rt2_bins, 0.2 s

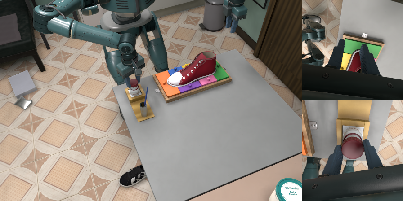R 448 -138 821, 0 0 -100, 30 -95 0, 39. L 402 351 922, -1 0 -100, 100 -1 -1, 30. Base. Camera 1222 -303 1647, -61 19 -77, 36 93 -6

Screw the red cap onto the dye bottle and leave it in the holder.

0 129 128 126 128 128 128 177 128 128 128 128 128 128 185 128 128 128
